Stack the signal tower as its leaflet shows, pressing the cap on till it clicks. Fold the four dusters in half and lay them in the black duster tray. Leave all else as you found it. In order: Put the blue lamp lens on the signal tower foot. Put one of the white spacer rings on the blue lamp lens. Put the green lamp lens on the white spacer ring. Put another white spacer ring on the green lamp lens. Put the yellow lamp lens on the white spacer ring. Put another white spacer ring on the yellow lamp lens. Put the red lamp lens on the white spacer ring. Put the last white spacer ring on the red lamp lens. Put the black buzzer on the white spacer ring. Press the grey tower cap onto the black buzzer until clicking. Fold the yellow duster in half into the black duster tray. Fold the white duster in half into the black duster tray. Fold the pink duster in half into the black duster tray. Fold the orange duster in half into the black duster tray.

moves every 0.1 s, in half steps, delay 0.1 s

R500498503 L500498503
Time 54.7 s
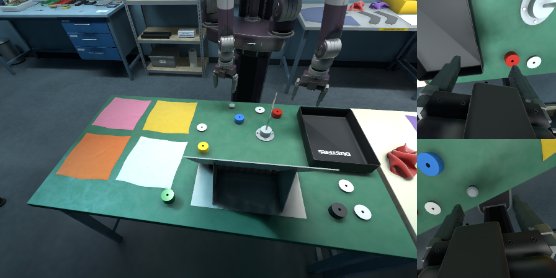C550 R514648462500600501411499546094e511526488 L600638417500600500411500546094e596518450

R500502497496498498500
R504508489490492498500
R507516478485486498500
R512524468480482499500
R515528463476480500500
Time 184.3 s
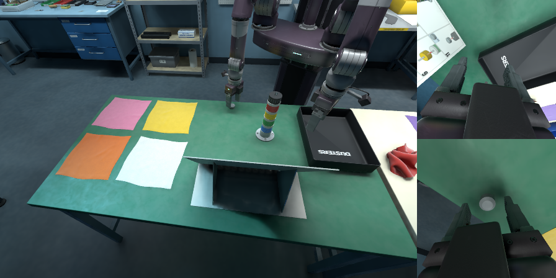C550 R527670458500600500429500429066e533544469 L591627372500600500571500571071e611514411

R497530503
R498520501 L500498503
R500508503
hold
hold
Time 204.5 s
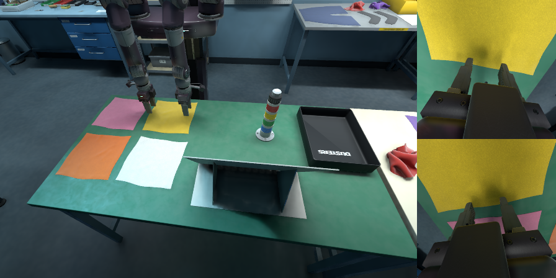C550 R413667448501600499484499401050e413541452 L463668441500600500515500599050e467541447

R500530503 L504528502
R501528502 L501528502
R500524503 L500524503
R500518503 L500518503
R500512503 L500514503
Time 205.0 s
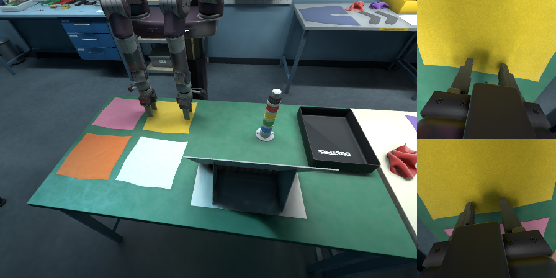C550 R413675449501600500484500401050e413547451 L464675441500600501515499599050e467547446

R501510502 L501512502
R500508500 L501508502
R500510500 L501506502
hold
hold
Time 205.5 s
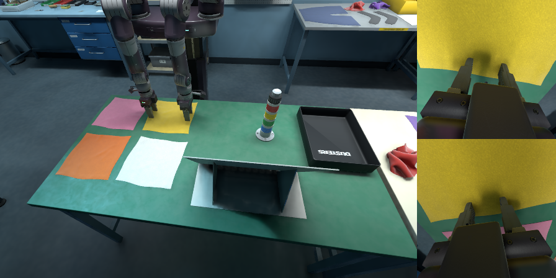C550 R413676449500600500484500401050e413549451 L464677441500600500515500599050e467550446

R500506500
R500502500497500500495 L501504502500502500494
hold
hold
hold
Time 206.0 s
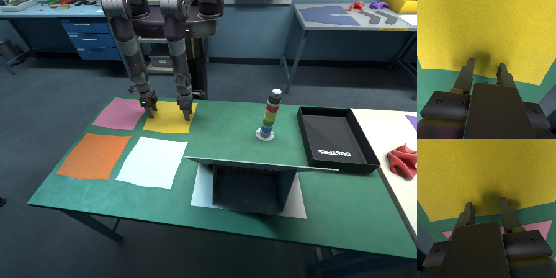C550 R413676449500600500484500401050e413549451 L464677441500600500516500599045e467549446

hold
hold
hold
hold
R502502499498500501493 L501504502500500500493
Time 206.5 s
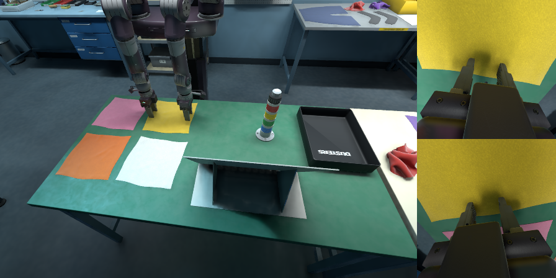C550 R413676449500600500484500401045e413549451 L464677441500600500516500599045e467549446

hold
hold
hold
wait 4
R500502500499500498494 L501504504500500500494
hold
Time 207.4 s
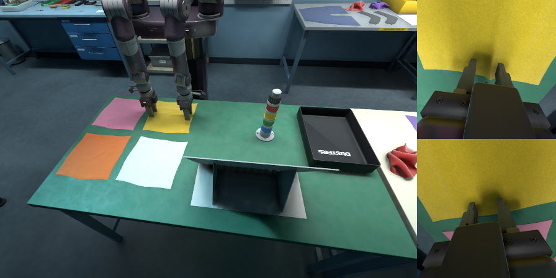C550 R413676449500600500484500401038e413549451 L464677441500600500516500599039e467549446

hold
L501504502
R500502500497500500494 L501504502500500500493
hold
R500502500500500500493 L503504503500500500493
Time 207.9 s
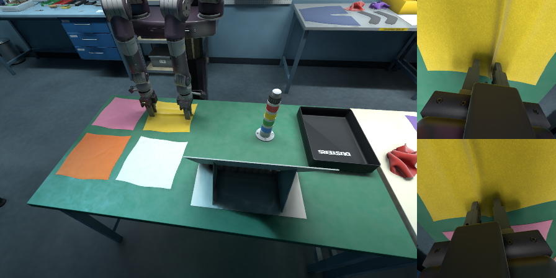C550 R413676449500600500484500401027e413549451 L464677441500600500516500599027e467549446

hold
hold
R502502499497500500494 L501504502502500499493
hold
L501504502
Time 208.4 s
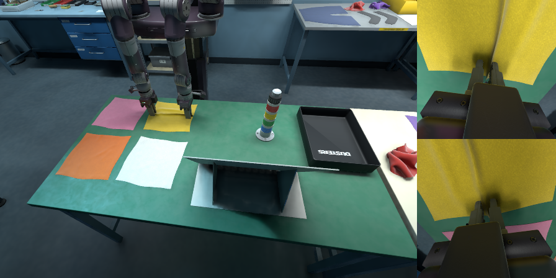C550 R413676449500600500484500401015e413549451 L464677441500600500516499599015e467549446

R500502500500500500493 L501504502500500500492
R500502500500500500493 L501504502500500500492
R500502503500500500495
hold
hold
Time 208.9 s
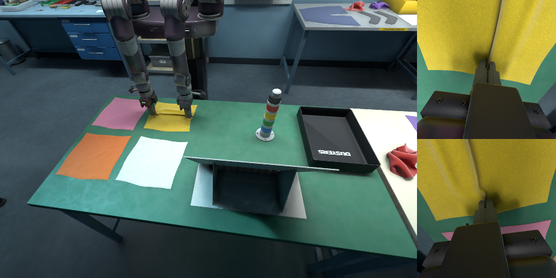C550 R413676448500600499484499401002e413549451 L464677441500600501516499599006e467549446

hold
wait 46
R501484504 L500486500
R501464504 L500466500e509470516
R498444501 L501444502500500500495
R498432504 L501432504
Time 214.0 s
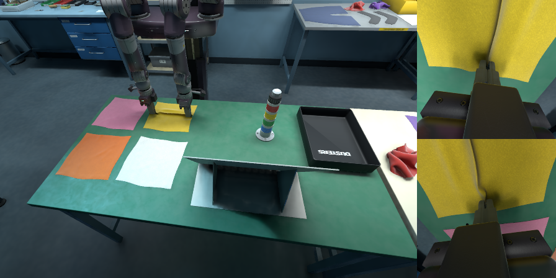C550 R413673448500600499484499401002e413545451 L464674441500600501516499599004e468546448

R501430504 L501430504
R500432503 L500432503
R498438501 L500438500500500500500e511446525
R499442498 L499442498
R496444493501498502500 L498444494
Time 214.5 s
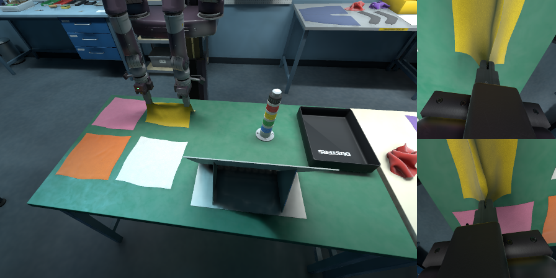C550 R413654449500600499484499401002e412525456 L464654441500600500516500599002e470526454

R494446484 L494446487502498499500
R490450474 L490450477
R487452464500498500500 L487450466500498500500
R483452454 L484452458
R481454448500498500500 L484456451500498500500
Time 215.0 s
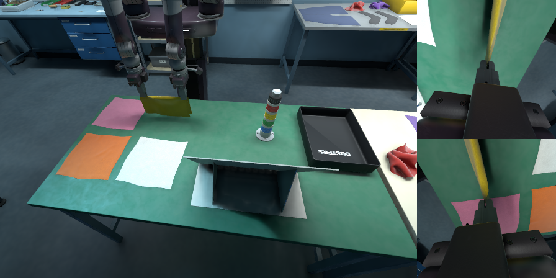C550 R411641443500600499485499401002e410515459 L462642436500600500515500599002e472518456

R478456442 L480458443
R476460436500498500500 L477460437500498500500
R472462429 L475462432
R472466429498498501500 L474468430500498500500
R478476442 L480476443
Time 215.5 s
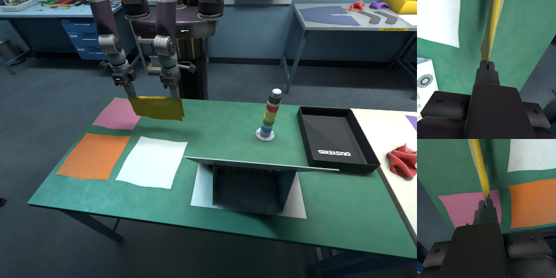C550 R405629426501600500487500401002e404511459 L456631419500600501513499599002e472515454

R484484458 L487484461
R493492480 L494490481
hold
hold
R501498504
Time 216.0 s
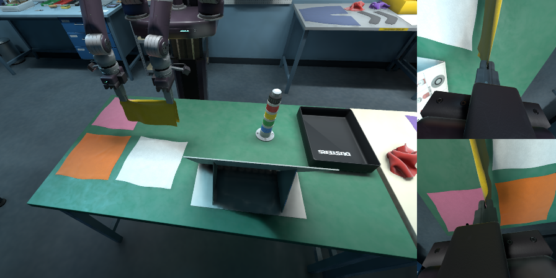C550 R401626415500600499488499401002e402512458 L452627410500600501513499599002e471517452

hold
hold
L501500502
hold
hold
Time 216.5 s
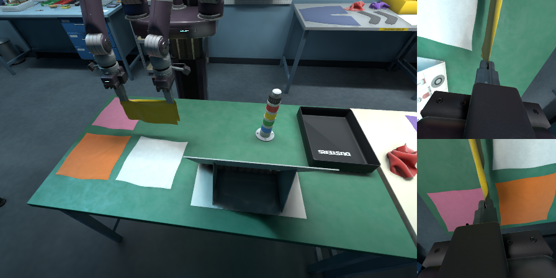C550 R401626416500600499488499401002e402512458 L452627410500600501513499599002e471517452

hold
hold
hold
hold
hold
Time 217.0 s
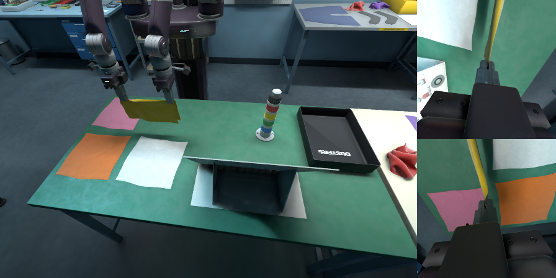C550 R401626416500600499488499401002e402512458 L452627410500600501513499599002e471517452

hold
hold
hold
hold
hold
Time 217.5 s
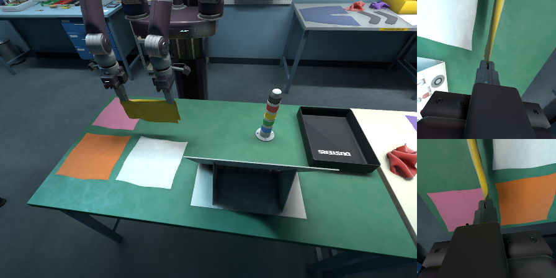C550 R401626416500600499488499401002e402512458 L452627410500600501513499599002e471517452

hold
hold
hold
hold
hold
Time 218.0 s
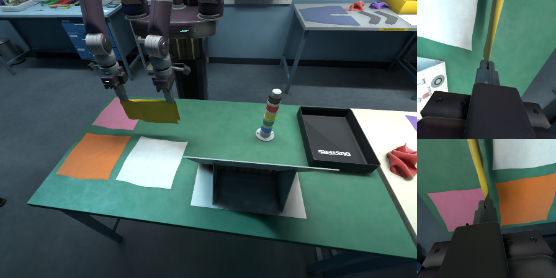C550 R401626416500600499488499401002e402512458 L452627410500600501513499599002e471517452

hold
hold
B503504504
B507510510
L504500499500498500500 B512517515
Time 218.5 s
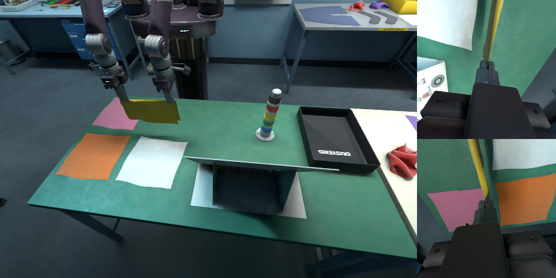C550 R402626415501600499488499401002e405512456 L454627409501600501512499599002e474517451

B516524521
B519530526
B523535531
B526540536
B529545541
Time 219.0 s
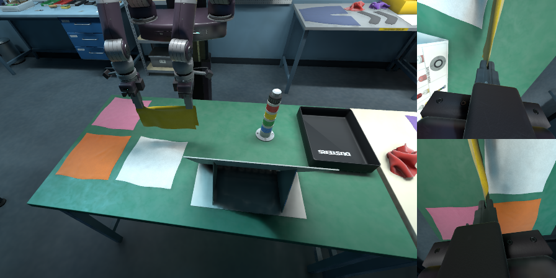C550 R425626401500600499497499400002e423512443 L477627399501600501503499600002e492517443

B531550544
B533553547
B535556550
B536558552
B537560553
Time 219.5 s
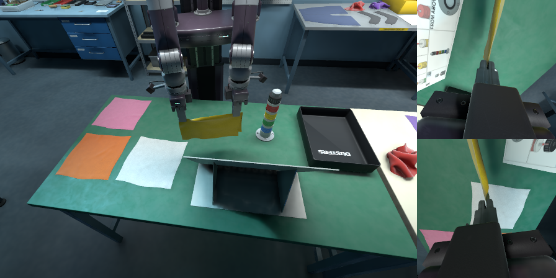C550 R475626379501600499514499401002e465512420 L526627386500600501486499599002e533517432

B538561553
B538561553
B537560553
B536558552
B535556549
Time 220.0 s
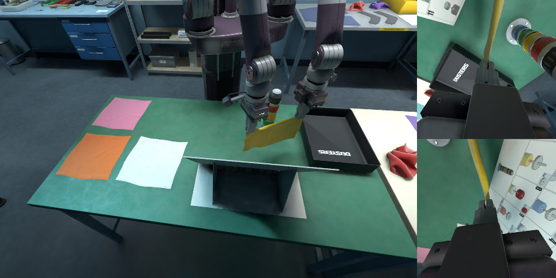C550 R537626364501600499533499406002e520512403 L586627381500600501466499594002e584517428

B533552546
L498498504499500498500 B531548543
B528544540
B525540536
B522534531
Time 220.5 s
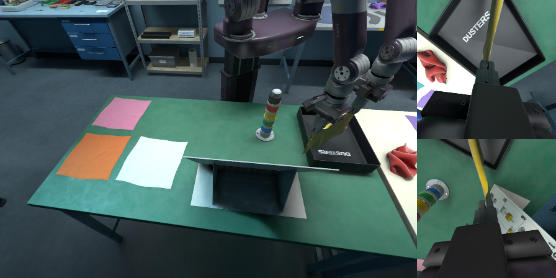C550 R592626362500600499549499413002e568512397 L637627387500600501451500587002e627517433

B518528525
B515522520
L494496500 B511516514
B506510508
hold
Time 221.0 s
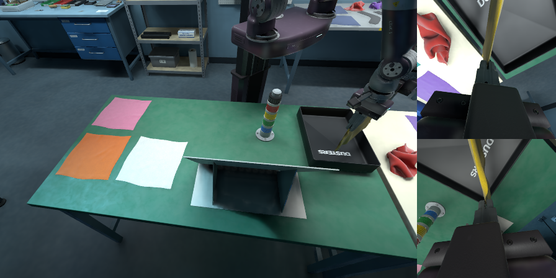C550 R621626365500600499557499418002e593512397 L663627394500600500443500582002e648517438

hold
hold
hold
hold
hold
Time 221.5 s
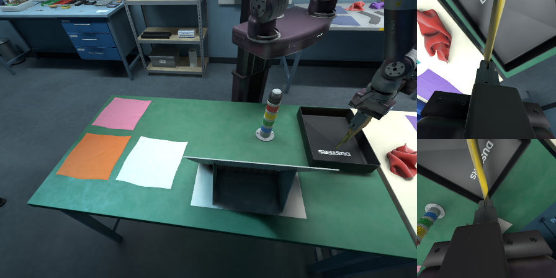C550 R621626365501600499557499418002e595512397 L664627394500600501443500582002e650517439

hold
hold
hold
hold
hold
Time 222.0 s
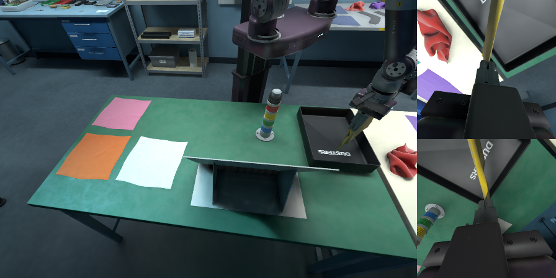C550 R622626365501600499557499418002e595512397 L664627394500600501443500582002e650517439

hold
hold
hold
hold
hold
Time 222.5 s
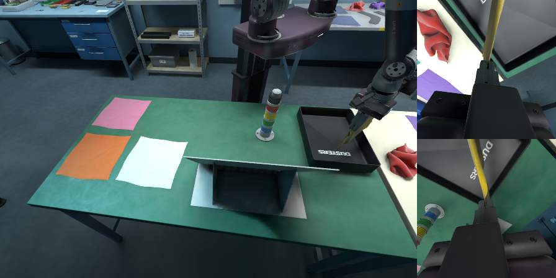C550 R622626365501600499557499418002e595512397 L664627394500600501443500582002e650517439

hold
hold
hold
hold
hold
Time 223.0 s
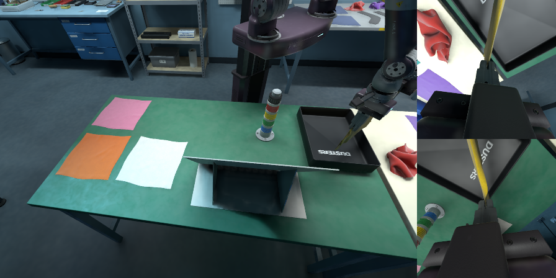C550 R622626365501600499557499418002e595512397 L664627394500600501443500582002e650517439

hold
hold
hold
hold
hold
R505498503500494500500 L499498511500494500500
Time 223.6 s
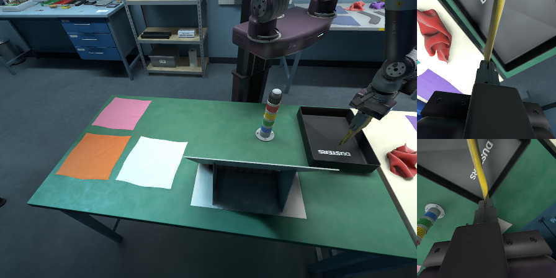C550 R622626365501600499557499418002e595512397 L664627394500600501443500582002e650517439

R514498504500486503500 L500498524499486498500
R522498507500480503500 L499498535499480498500
R528498508500476500500 L499500541500476500500
R529498506499472498500 L497500540501472502500
R531500505499472498500 L496502538501472502500
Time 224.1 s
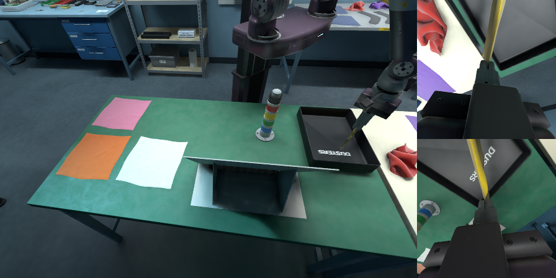C550 R626626365500600500568500426002e597514398 L664627400501600500432501573002e650514441

R532500504500474500500 L493502535500472500500
R532502504500472500500 L492502533500472500500
R530502503499472498500 L492502531500474500500
R531502502499474498500 L491502529500474500500
R532502504500474500500 L488502526502472499500
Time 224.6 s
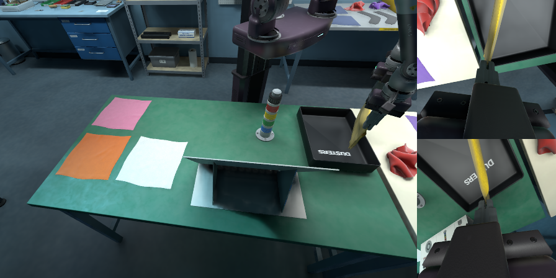C550 R635627366500600500585500447002e602517399 L663628409500600499415501553002e650511445

R531504502500472500500 L488504523503472500500
R531504502499472498500 L487506519501474502500
R531506502499472498500 L486506517500474500500
R531506499499472498500 L483506514500472500500
R528508499500474500500 L484508512500474500500
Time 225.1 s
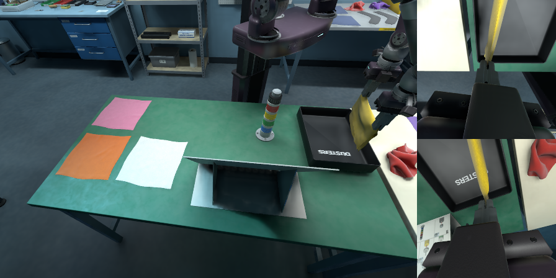C550 R644628366500600500595500470002e606523400 L660630415501600500405500530002e649510446

R523514502500482500500 L489514509500482500500
R517524501499490498500 L495526504498488501500
R510546499499494498500 L503546500
R507562499 L506562500
R504558499 L506556500
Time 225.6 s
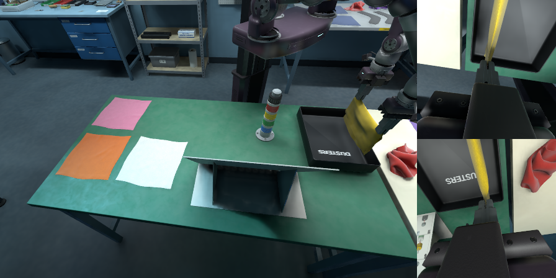C550 R650635366500600500599500485002e610532400 L658637417500600500401500514002e649515443

R503540500 L503540500
R498518501 L501518502
R497504503
L497498503
hold
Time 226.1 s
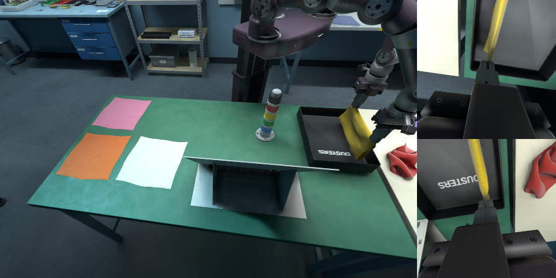C550 R651645366500600500599500485002e611540399 L659646416500600500401500515002e651522440

hold
hold
hold
hold
hold
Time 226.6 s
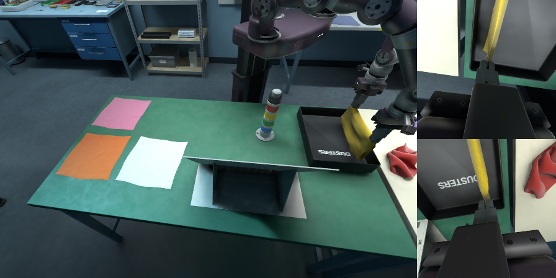C550 R651645365500600500599500485002e611540399 L659646416500600500401500515002e651523440

hold
hold
hold
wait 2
R493504504 L494506502
R487512503 L487512503
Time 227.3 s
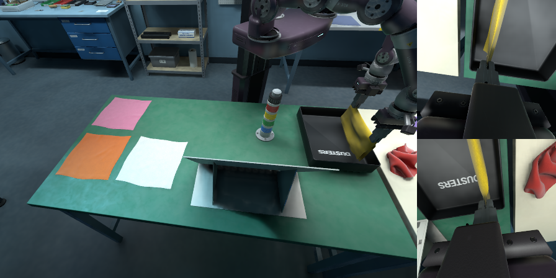C550 R651645366500600500599500485002e611540399 L659646416500600500401500515002e651523440

R479520503 L480520504
R473524505 L474522504
R470524505 L471524504
R468522506 L468522506
R470520505 L468522506
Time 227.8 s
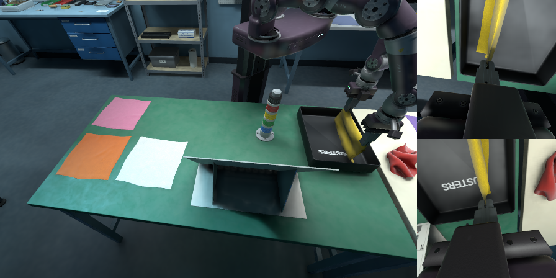C550 R645651366500600500599500485002e610541398 L653652417500600500401500515002e648527438

R468522506 L468522506
R470522505 L470522505
R470522505 L470522505
R470524505 L470524505
R470524505 L470524505
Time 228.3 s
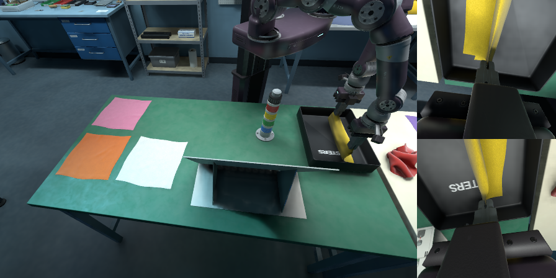C550 R637658368500600500599500485002e608543396 L645659418500600500401500515002e642532435

R471524507 L471524507
R471524507 L471524507
R471524507 L471524507
R470524505 L471524504
R470524505 L471524504
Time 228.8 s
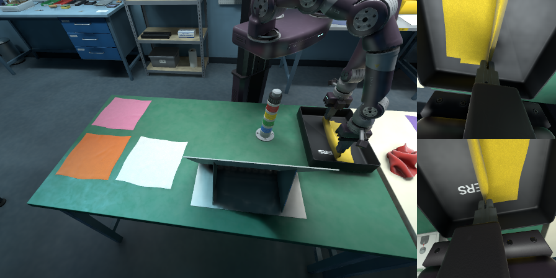C550 R628666369500600500599500485002e605547393 L636667420500600500401500515002e635540433

R473524505 L471524504
R473524505 L473524505
R473522505 L473524505
R480518504 L479518503
R487512503 L486512505e487516503
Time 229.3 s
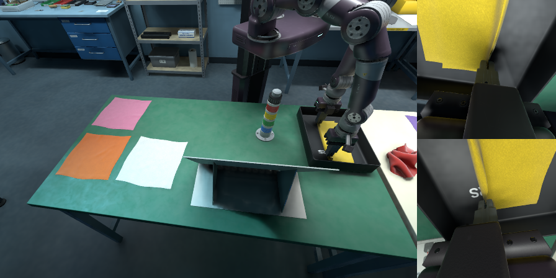C550 R621672370500600500599500485002e603550391 L629673421500600500401500515002e630546432

R493506504 Le492510507
L498502504
hold
hold
hold
hold
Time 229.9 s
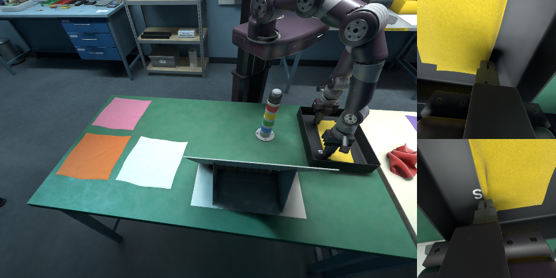C550 R620673370500600500599500485002e602551391 L628674421500600500401500515002e629548433

R497500503500500500526 L497500503500500500526
R494500502 L494500502
R491498502 L491498502
R489496502 L489498502
R487496503 L487496503
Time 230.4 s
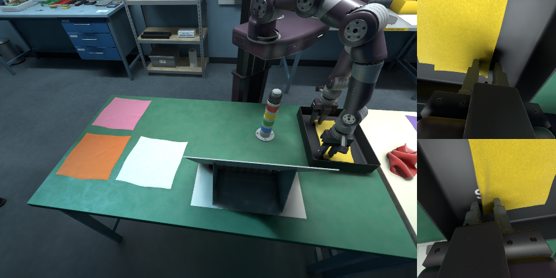C550 R619673370500600500599500485028e601551391 L627675421500600500401500515028e628548433

R489494502 L487494503
R488488505 L488490505
R487484506 L488486505
R487478503 L487478503
R489468502 L487468503
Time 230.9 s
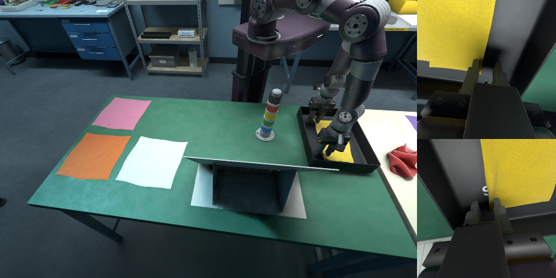C550 R615671371501600500599499485028e600548390 L624672421500600500401500515028e625546433

R494452502 L493452504
R498440504500500500507 L500440503502500499507
R503428503 L504430502
R507422502501500502504 L507424502500500500510
R508428501 L508430501
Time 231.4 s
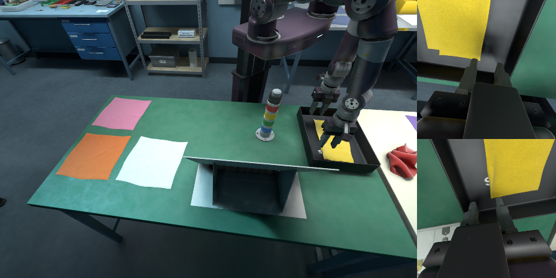C550 R615656371501600499599499485040e598535391 L623657422500600500401500515040e624533435

R508442501 L508442501
R507466502 L506466500
L503488500
R500498500 L501498502
hold
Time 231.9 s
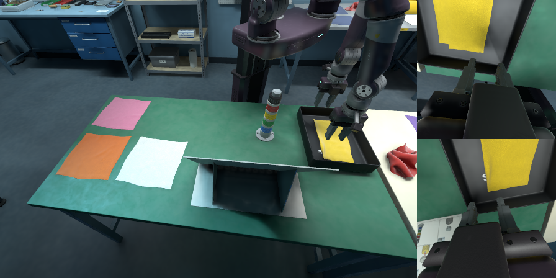C550 R616646371500600500599500485040e597525394 L624647421500600500401500515040e625522439

R500494503500500500510 L500494503500500500510
R498476504 L498476504
R498454504 L500454503
R497436503498504501500 L501438502499504498500
R495428504500508500500 L507430502500508500500
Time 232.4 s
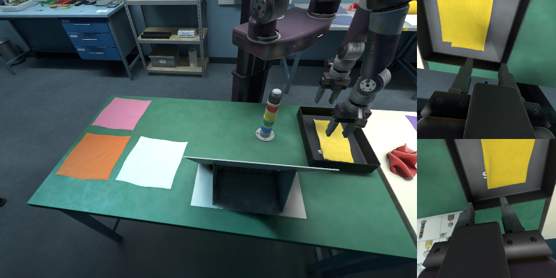C550 R616639371500600500599500485050e596521395 L624640421500600500401500515050e625517441

R490432506500518500500 L520432499500518500500
R486438505500526500500 L533438495502526499500
R488442505501530502500 L545442490502530499500
R495444507501532502500e488458513 L550446488502532499500e532462515
R504446507500534500500 L556448485500534500500
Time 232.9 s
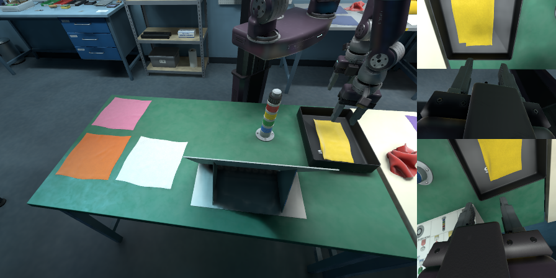C550 R613620372500600499592500461050e590504401 L633622419500600500408500538050e632501450

R509450508500532500500 L561450481500532500500
R517456507502532499500 L567454479502532499500
R524458506503532500500 L571458475502532499500
R531464508501532502500 L577464473502532499500
R536470508500532500500 L583468470499532498500
